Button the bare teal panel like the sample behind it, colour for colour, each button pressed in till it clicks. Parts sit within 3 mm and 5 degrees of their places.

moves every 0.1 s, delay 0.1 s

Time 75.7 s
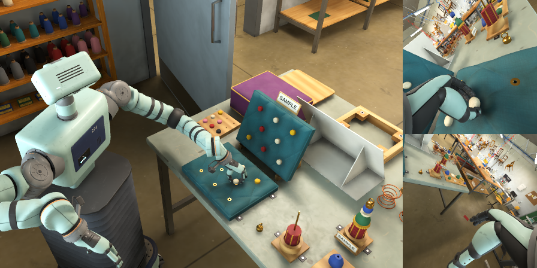C543 R431737383500600500592500461081t513490603i518589604m503590605e336690382 L532804507500600500401500511021t512478604i518444605m503444605e467773572

L501491501t500497500i499502500m500503500
L500490501t500495500i499504500m500505500
L499491501i500504500
Lt500496500i500504500m500505500
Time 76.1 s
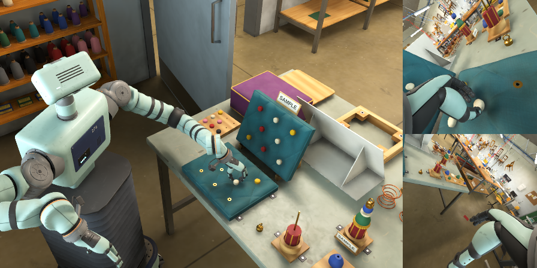C543 R431737383500600500592500461081t513490603i518589604m503590605e336690382 L532801507500600500401500511018t512476604i518445605m503446605e468772571

L499499501t500496500i500504500m500505500
L499502501i500505500
L499503501i500503500m500501500
L500504500t500497499i500502499m500501499
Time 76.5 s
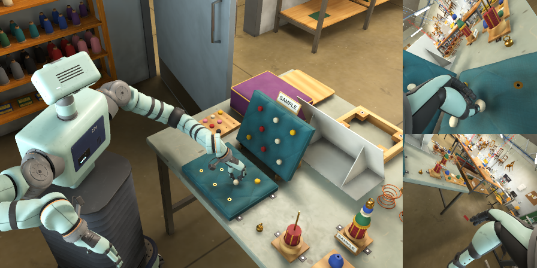C543 R431737383500600500592500461081t513490603i518589604m503590605e336690382 L532801507500600500401500511008t513471604i518450605m503452605e468772571

L500505500t500499500i500502500m500501500
L499506501t500499500i500501500
L499509502t501495499i500503499m500501500
L499513503t501492498i500505498m500502500
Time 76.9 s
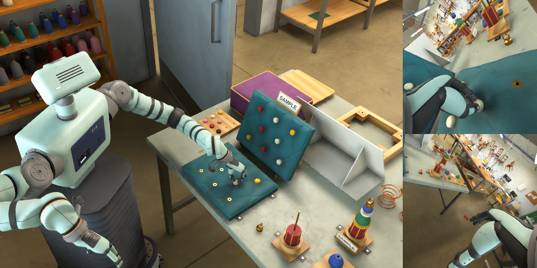C543 R431737383500600500592500461081t513490603i518589604m503590605e336690382 L532803507501600500401501511005t513470604i518452605m504453604e467773571

L499516503t501495498i500503499
L499517503m500502501
hold
hold
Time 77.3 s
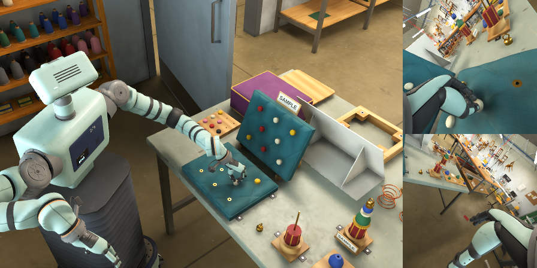C543 R430737382500600501592500461081t513490603i518589604m503590605e336691382 L532803507502600500401502511005t513470604i518452605m504453603e467773571

L498504503m500501501
L498491505t500499500i500499500m500497502
L495478513500497501500t500508501i500492500m500491501
L489468522500494500500t499515502i500487501m500487501
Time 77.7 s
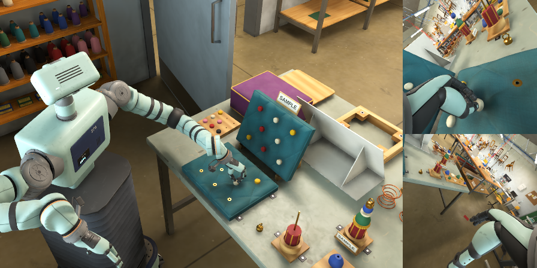C543 R431738383500600501592500461081t513490603i518589604m503590605e336691382 L532803508501600500401501512002t513467603i518452605m504453604e467773572

L483475535500492500500t500513501i500488500m500489500
L481487545500491500500i500493500e486497534
L481495550500490500500
L481499551501490501500
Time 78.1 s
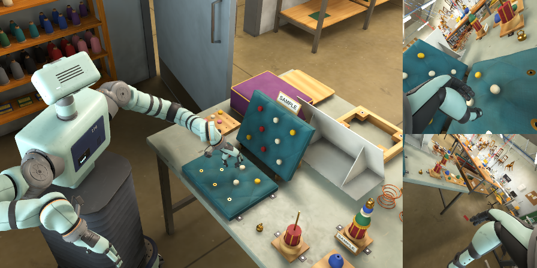C543 R431737383500600500592500461081t513490603i518589604m503590605e336690382 L526793522501600500400501500029t513481604i518440605m504440605e464771583

L480500551501490501500t500501500
L479499551500490501500
L479498551500490500500
L479498550501490500500
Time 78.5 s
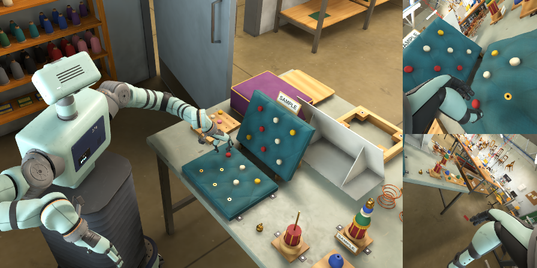C543 R432737383500600500592500461081t513490603i518589604m503590605e336691382 L519793541500600500401500487031t513482604i518439605m504439605e452769599

L479499550501490500500
L480500551501490501500
L480500551501490501500
L480500550500491500500
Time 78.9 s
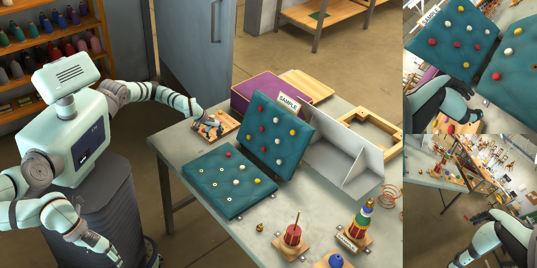C543 R431737383500600500592500461081t513490603i518589604m503590605e336691382 L509793566500600500404500471031t513482604i518439605m504439605e436764614

L481503546500493500500
L483507540501495500500
L488511528
L493513516
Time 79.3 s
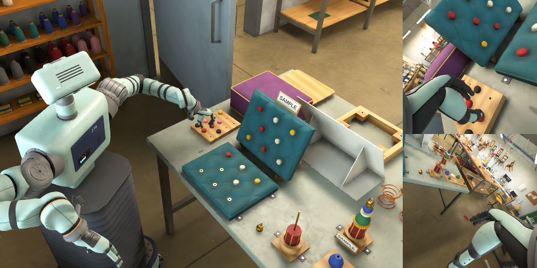C543 R431737383500600500592500461081t513490603i518589604m503590605e336691382 L501795586500600499408500461031t513482604i518439605m504439605e419761621

L497508508
hold
L499499500
hold
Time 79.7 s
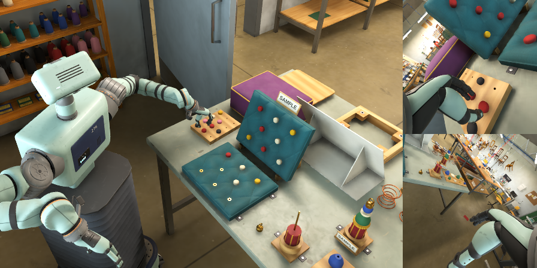C543 R432737383500600500592500461081t513490603i518589604m503590605e336691382 L499799590500600500408500461031t513482604i518439605m504439605e414762621

hold
hold
hold
L499498499
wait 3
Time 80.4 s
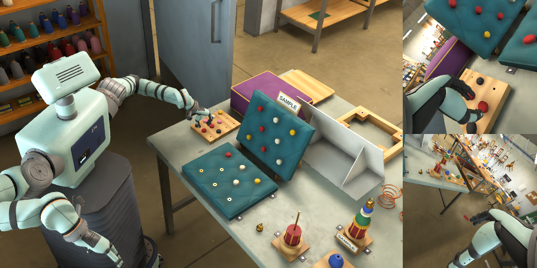C543 R431737383500600500592500461081t513490603i518589604m503590605e336691382 L499799590500600500408500461031t513482604i518439605m504439605e415762621

L499508501
L499516501
L499516500
L499513500t500497500i500502500m500502500
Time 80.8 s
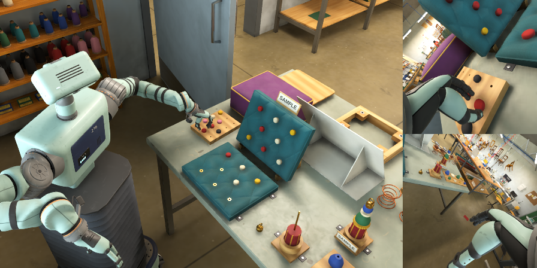C543 R431737383500600500592500461081t513490603i518589604m503590605e336691382 L499804590500600500408500461031t513482604i518439605m504439605e414764620

L499508500t500495500i500508500m500508500
L499503500i500509500m500504500
Lt500496500i500505500m500505500
Lt500495500m500504500
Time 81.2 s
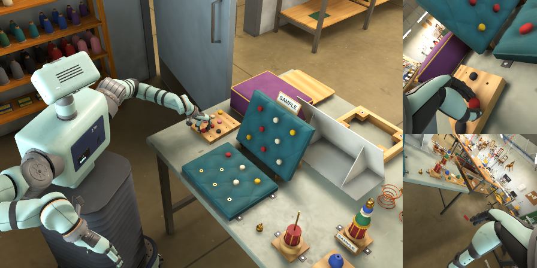C543 R431737383500600500592500461081t513490603i518589604m503590605e336691382 L499807590500600500408500461022t513479604i518445605m504444605e413766619

Li499500500
Lt500495500m500499500
Lt500496499i500503499m500501499
Lt501492498i500507499m500503499
Lt501491497i500508498m500505498
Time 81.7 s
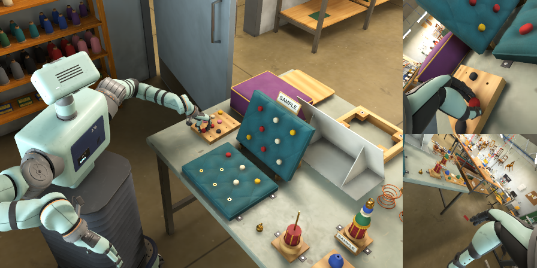C543 R431737383500600500592500461081t513490603i518589604m503590605e336691382 L499807589500600500408500461020t513477605i517445606m503445605e413766619

L500496501
L499491501t500491498i500507498m500505499
L499485501t500492498m500504499
L499481499t500493499i500505499m500503500
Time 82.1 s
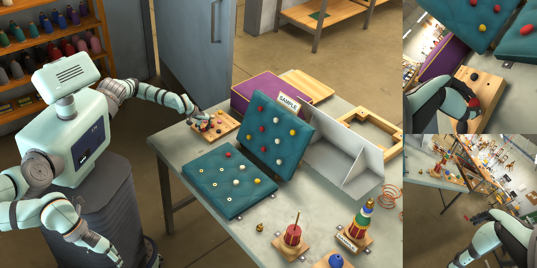C543 R432737383500600500592500461081t513490603i518589604m503590605e336691382 L499805590500600500408500461018t513477604i518446605m503446605e413765619

L500475495500502500500
L502472489500504500500
L507477476500506500500
L510483464500508500500
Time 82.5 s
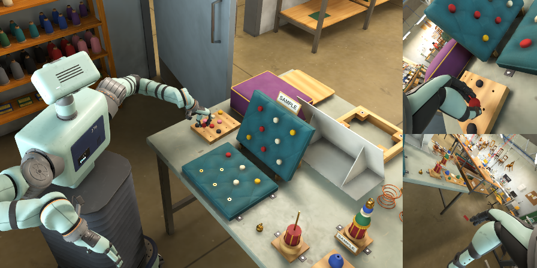C543 R431737383500600500592500461081t513490603i518589604m503590605e336691382 L499797588500600500407500463018t513477605i518447606m503446606e417761621

L512490457500509500500
L513496454500510500500t501491497i499505498m501503498e536506485
L513498453499511500500t501490497i499506498m501504498
L513498452499510500500
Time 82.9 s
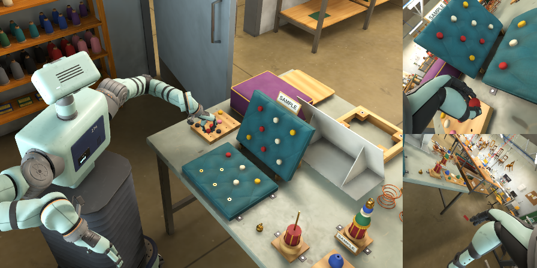C543 R432737383500600500592500461081t513490603i518589604m503590605e336691382 L505791569500600501403500476018t513477605i518447605m503446606e432761617

L513498451499510500500
L514499451499511500500
L514500452499511500500
L513501453499510500500
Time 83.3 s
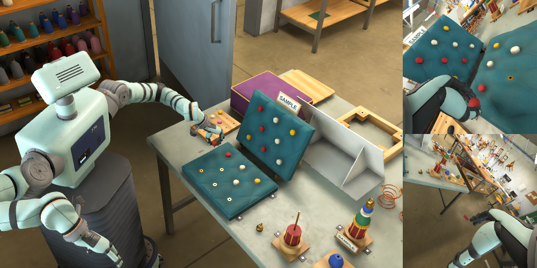C543 R431737383500600500592500461081t513490603i518589604m503590605e336691382 L512791548500600501400500492018t513477604i518447605m504446605e448765606

L511505458499507500500
L509509466499504500500
L505511478
L501512490
